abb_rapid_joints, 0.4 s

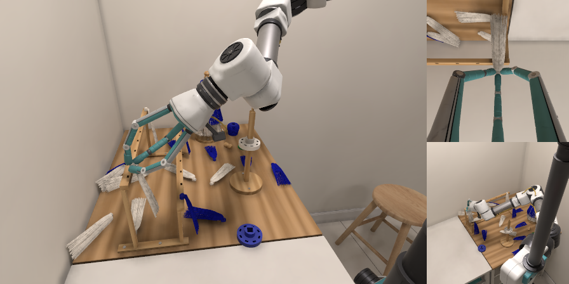R joints 77 49 -110 97 18 -56 40, 755 -308 234, 73 -20 -65, 54 75 38, 6, tips 0 -11 199, 10 6 199, -5 3 197. Torso joints 535. Base. Camera 765 137 518, -34 -80 -49, -92 39 1
MoveAbsJ [77.1,49.3,-110.3,97.3,18.1,-56.2,40.0], vmax, fine, tool0;
g_MoveTo 6.0;
Set_thumb [0.0,-10.9,199.0];
Set_index [9.7,6.3,199.5];
Set_middle [-4.9,2.9,197.3];
Set_torso [534.8];
Set_base [0.0,0.0,0.0];

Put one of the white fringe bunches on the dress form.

MoveAbsJ [81.2,53.7,-109.1,107.9,23.9,-68.9,39.5], vmax, fine, tool0;
g_MoveTo 0.0;
Set_thumb [0.0,-5.0,197.3];
Set_index [2.2,-2.1,195.8];
Set_middle [-1.0,0.5,195.8];
Set_base [0.0,-0.2,0.0];
